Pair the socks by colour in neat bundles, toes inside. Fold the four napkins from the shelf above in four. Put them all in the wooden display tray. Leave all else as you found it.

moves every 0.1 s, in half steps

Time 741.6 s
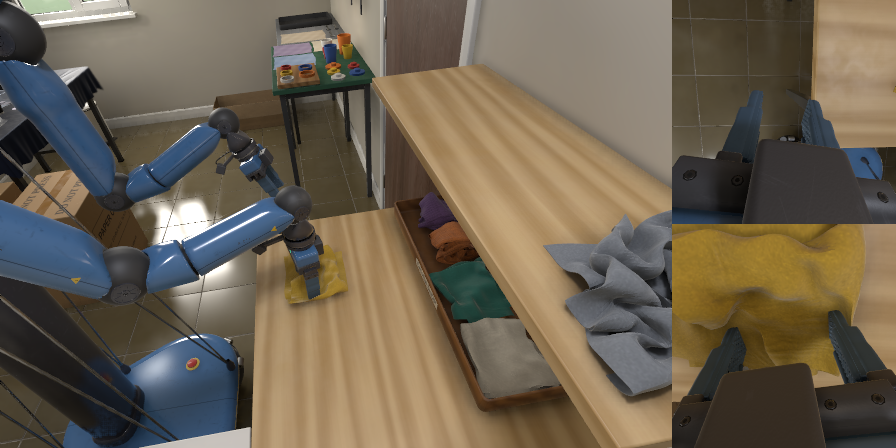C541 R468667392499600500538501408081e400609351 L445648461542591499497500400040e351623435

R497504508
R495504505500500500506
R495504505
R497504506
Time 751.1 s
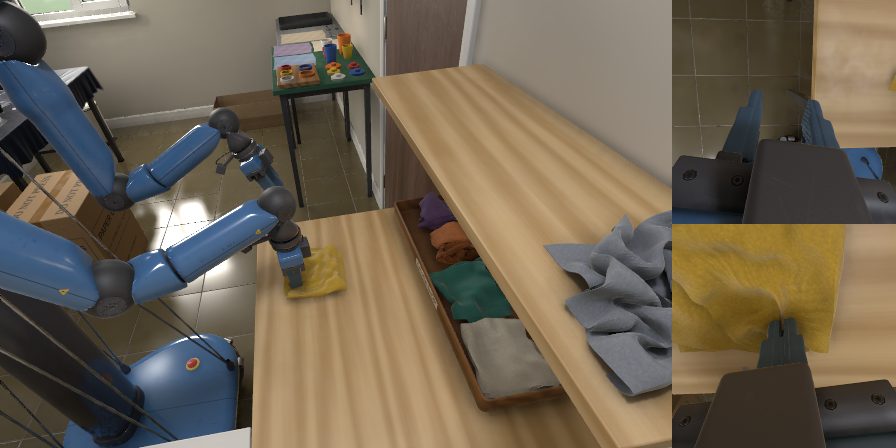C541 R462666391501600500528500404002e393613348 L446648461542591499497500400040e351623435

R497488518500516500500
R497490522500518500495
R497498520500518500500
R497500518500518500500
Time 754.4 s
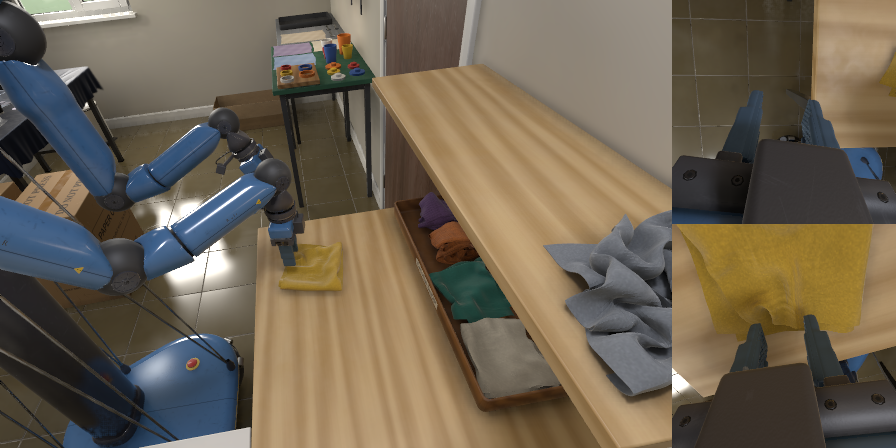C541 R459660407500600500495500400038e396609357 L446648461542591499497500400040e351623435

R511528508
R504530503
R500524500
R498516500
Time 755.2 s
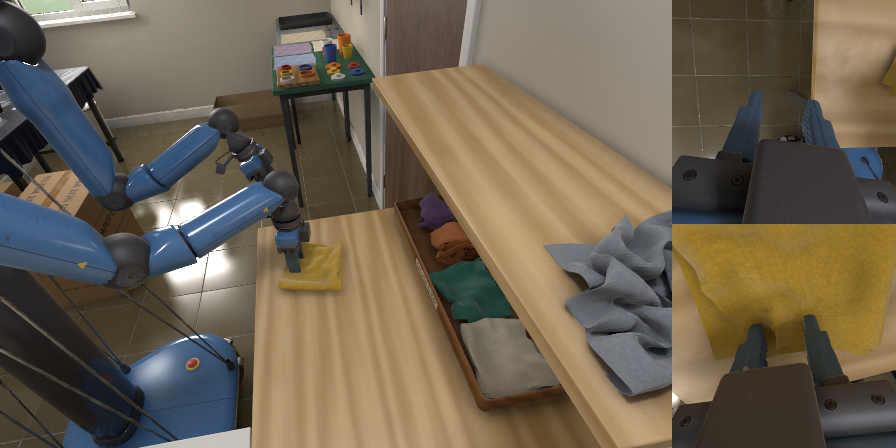C541 R460667408500600500493500400038e398607358 L445648461542591499497500400040e351623435

R499506506
R499506506500500500515
R499506504
R499506504500500500505
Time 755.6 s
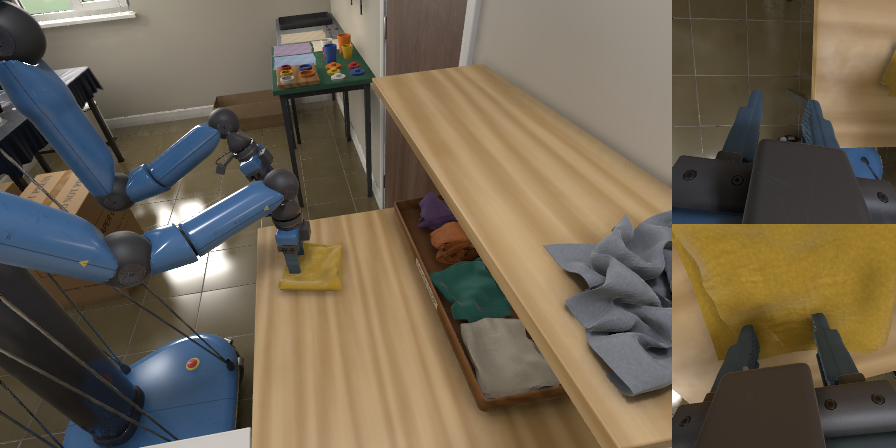C541 R460667409500600500493500400053e398607358 L445648461542591499497500400040e351623435

R499506506
R499506506500500500505
R499506506
R499506506500500500503
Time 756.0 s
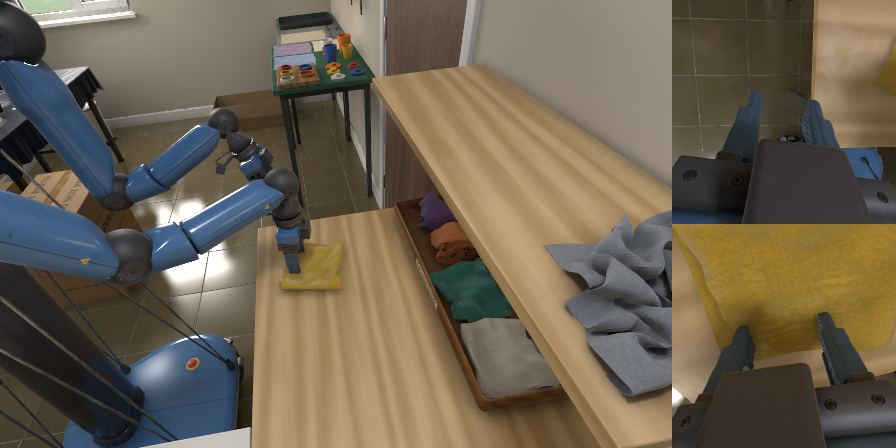C541 R460667410500600500493500400063e399606359 L445648461542591499497500400040e351623435

R499506506
R499506504
hold
R500502500
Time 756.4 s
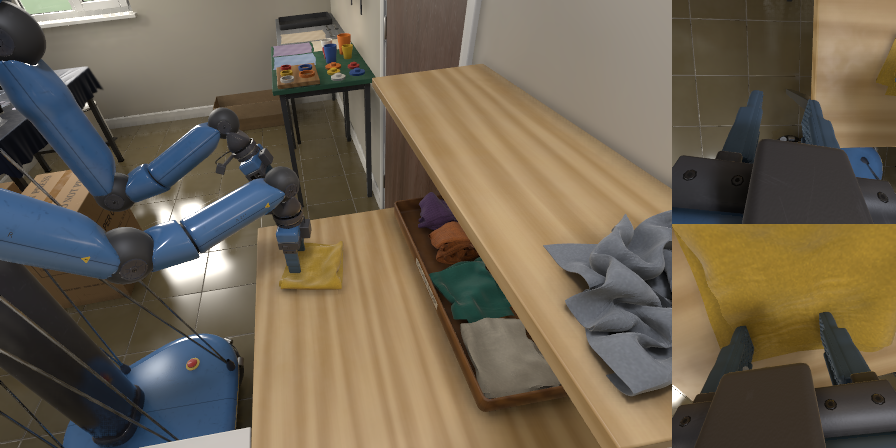C541 R461667411500600500493500400065e399606360 L445648461542591499497500400040e351623435

R498488502
R500472500500498500503
R510464489500496500500
R519464479500494500504
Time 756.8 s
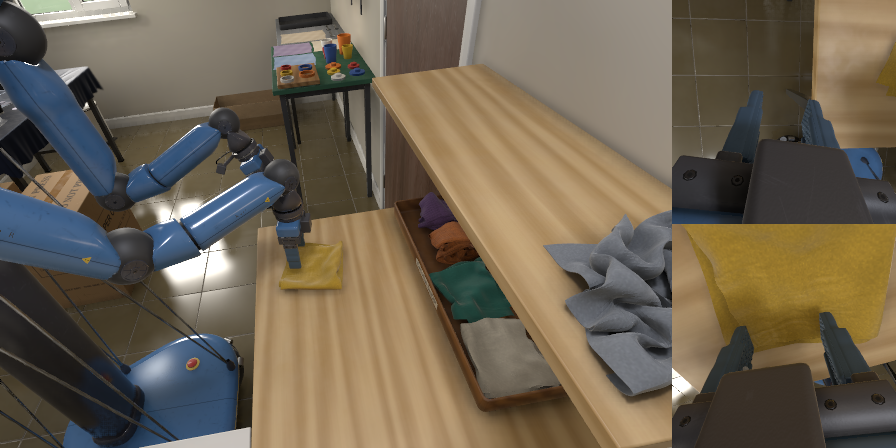C541 R462661409500600500495500400066e399606359 L446648461542591499497500400040e351623435

R522466473500492500500
R522470473500490500500
R514482484
hold
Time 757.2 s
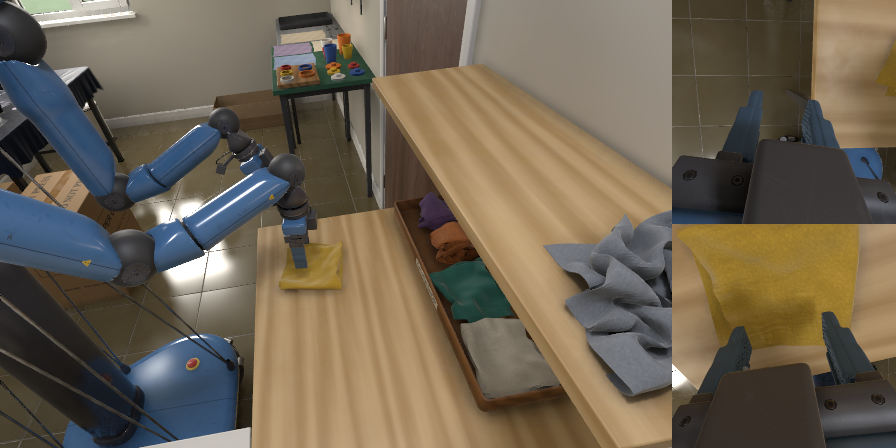C541 R466656405500600501500501400070e401606358 L446648461542591499497500400040e351623435

hold
hold
hold
hold
R506516499500504500500
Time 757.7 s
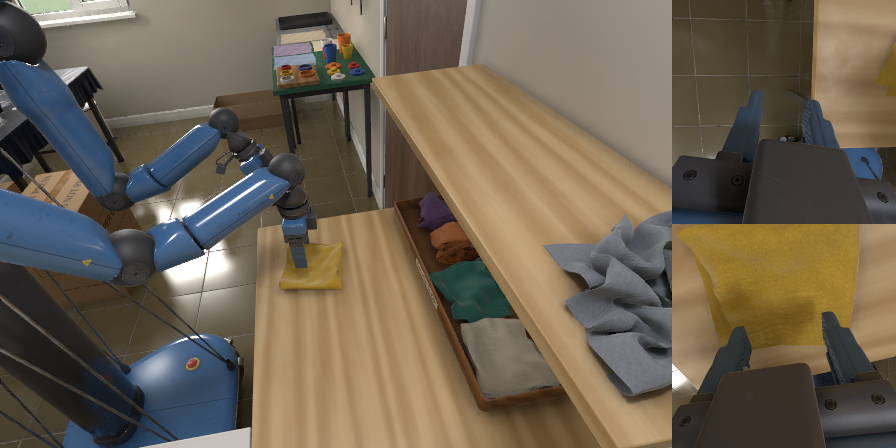C541 R466656405500600500500500400070e402606358 L446648461542591499497500400040e351623435

R515532496500508500500
R517536494500510500500
R517534496500508500500
R510530497500504500500
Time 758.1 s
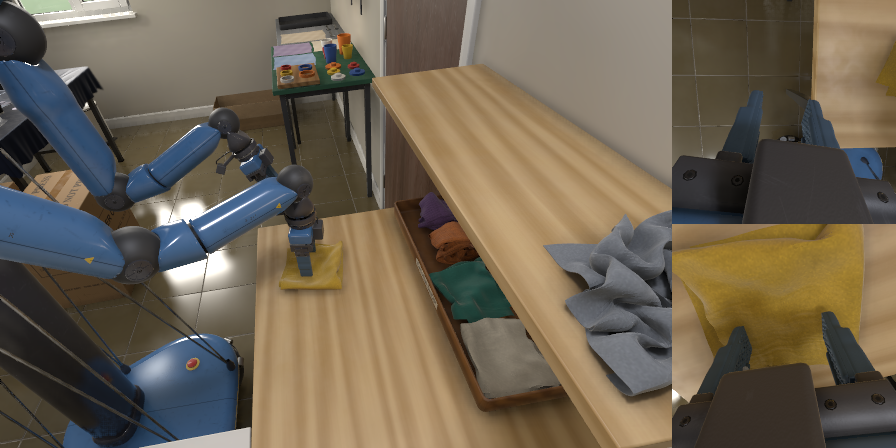C541 R469664404500600500494500400070e404604358 L446648461542591499497500400040e351623435

R502522498
R498516500
R498510500
R495504493
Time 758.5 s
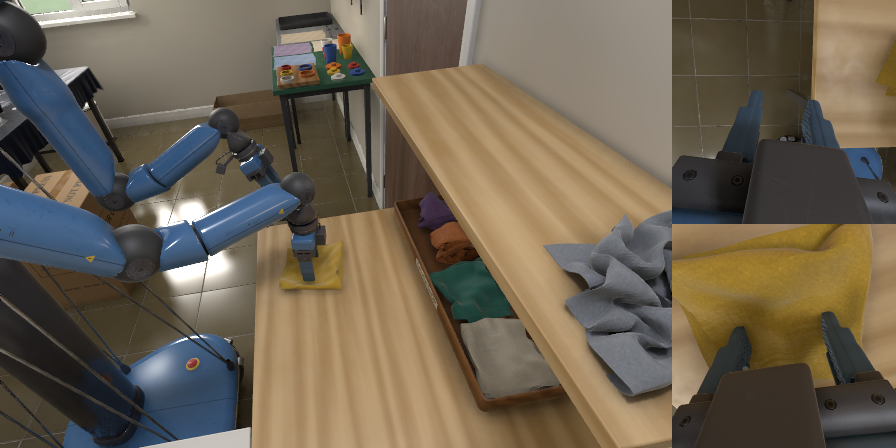C541 R470667404500600500493500400070e404604358 L445648461542591499497500400040e351623435

R490504486500498500500
R483504477500496500500
R476504468498494502500
R471504463498494502500
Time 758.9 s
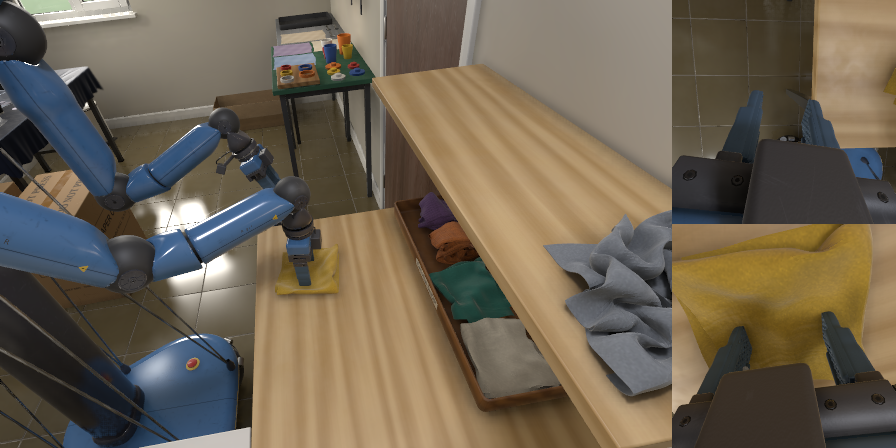C541 R466667400500600500496500400070e400607355 L446648461542591499497500400040e351623435

R471504461500494500500
R471504461500494502500
R473504464498494502500
R473504464498494502500
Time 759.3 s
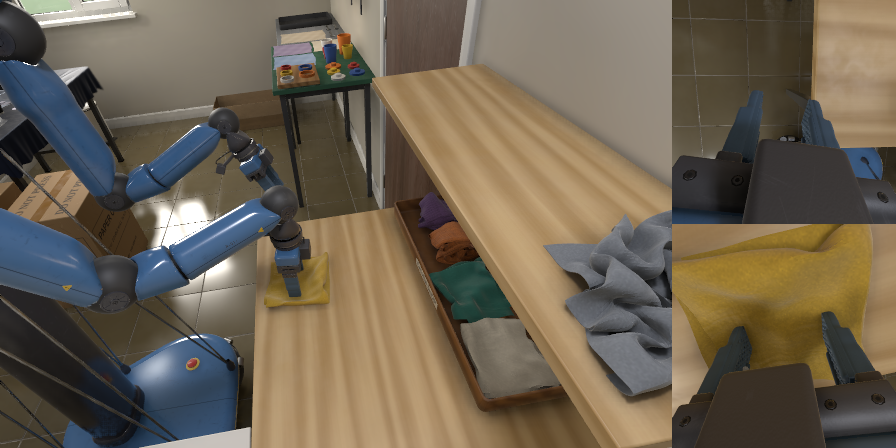C541 R461667392500600500501500400070e394613349 L445648461542591499497500400040e351623435

R473504464500492500500
R471504461500492500500
R471504461498494502500
R473504464498494502500
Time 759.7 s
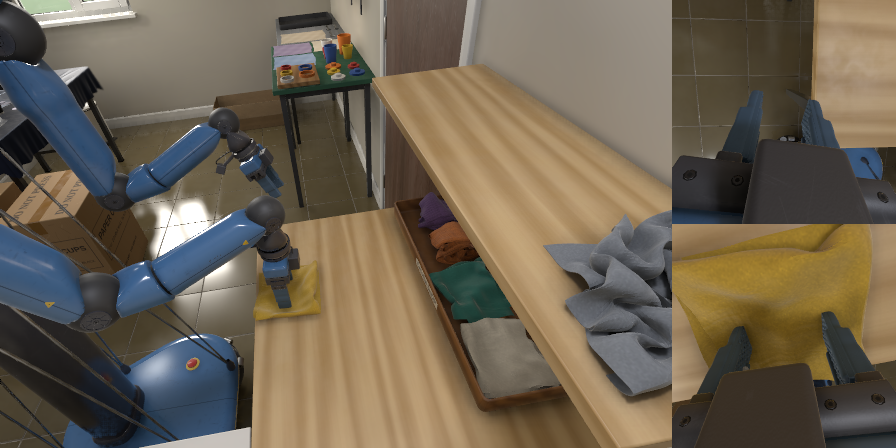C541 R455667384500600500506500400070e387617343 L445648461542591499497500400040e351623435

R473504464500494502500
R471504463500494502500
R471504461498494502500
R471504461498494500500
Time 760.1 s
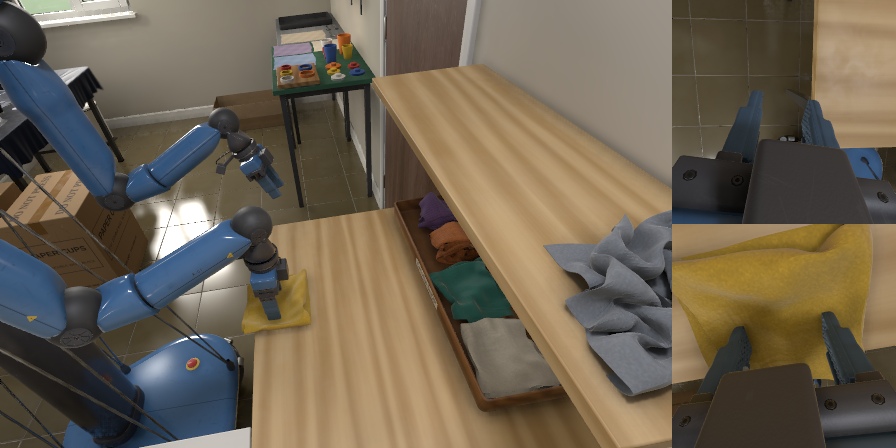C541 R450667377500600500510500401070e380619338 L446648461542591499497500400040e351623435

R473504466500494500500
R481504475500496502500
R490504484498498502500
R493504491498498502500
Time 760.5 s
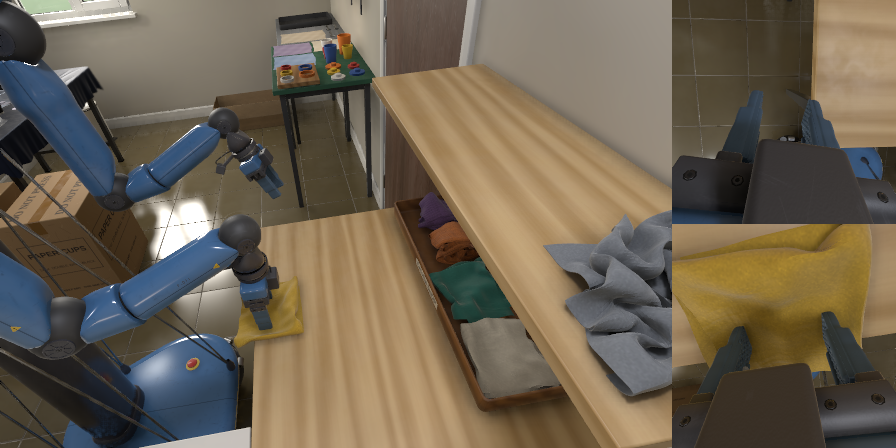C541 R446667372500600500513500401070e376621335 L445648461542591499497500400040e351623435

R493502493500498500500
R495486493501498496500
R495468495499500492500
R490460499502508486500
